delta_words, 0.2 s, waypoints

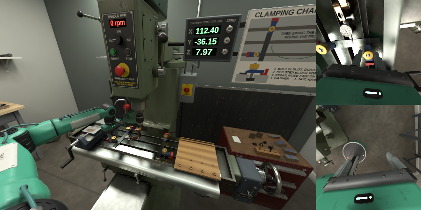R 538 172 -30, 0 100 0, 85 0 -53, 110. L -296 515 615, 0 100 1, -57 0 -82, 37. Base. Head 32 24. Camera 552, 0 41 91, 100 0 0

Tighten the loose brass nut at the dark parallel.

R right 0 L right 0 ccw 28 close 1 B500500500
